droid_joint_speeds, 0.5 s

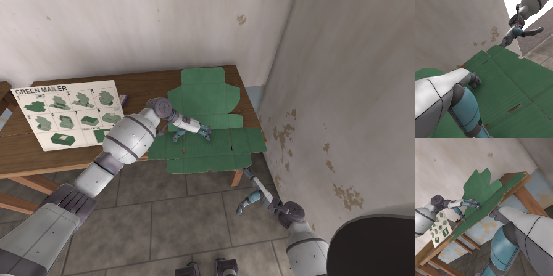R joints -21 13 7 101 110 -47 -24, 360 -161 -28, 15 97 -20, 99 -16 0, 119, tips 21 -45 130, 29 160 131, 6 161 131. L joints 44 22 -45 84 69 -72 -61, 630 -5 12, 5 -2 -100, 7 100 -2, 119, tips 22 27 144, 30 -142 145, 6 -143 147. Torso joints 555. Base. Camera 115 -9 744, 57 -8 -82, -14 -99 0

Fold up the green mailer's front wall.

[-0.09, 0.19, -0.22, 0.33, -0.32, 0.40, 0.34, 0.00, 0.000, 0.000, 0.000, 0.000, 0.000, 0.000, 0.000, 0.000, 0.000, 0.00, 0.00, 0.00, 0.00, 0.00, 0.00, 0.00, 0.00, 0.000, 0.000, 0.000, 0.000, 0.000, 0.000, -0.003, 0.003, -0.003, 0.001, 0.000, 0.000, 0.000]
